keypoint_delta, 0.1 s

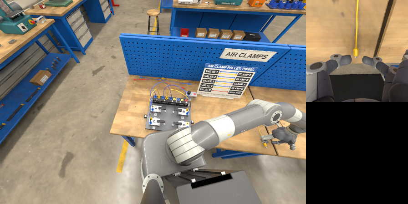R 872 847 159, 2 98 -20, 99 -5 -16, 26, tips 0 -26 158, 30 125 157, 0 23 160, -30 124 157. Base. Camera 889, 0 85 52, 100 0 0

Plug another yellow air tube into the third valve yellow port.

R500509505496501499505500499t500499500i500500500m500501500r500500500 B500500500
